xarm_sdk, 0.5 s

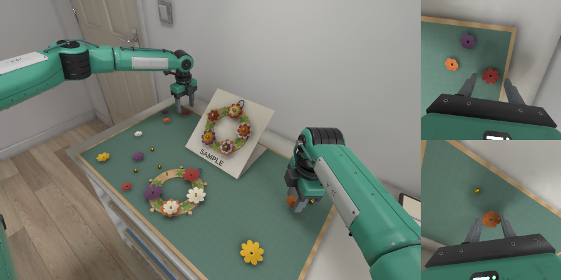R 680 -232 59, 0 0 -100, -69 -72 0, 43. L 777 365 49, -1 1 -100, 100 2 -1, 64. Base. Camera 266 -315 574, 53 54 -65, 72 -70 1
right.set_servo_cartesian([680.0, -231.8, 58.6, -180.0, 0.1, -43.6])
right.set_gripper_position(329)
left.set_servo_cartesian([776.7, 364.8, 49.0, -179.6, -0.4, 91.3])
left.set_gripper_position(493)
base.move(0.0, 0.0, 0.0)

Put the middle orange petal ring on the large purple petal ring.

right.set_servo_cartesian([609.2, -144.9, 74.9, -179.8, 0.3, -51.2])
right.set_gripper_position(325)
left.set_servo_cartesian([776.7, 365.1, 48.9, -179.7, -0.4, 91.4])
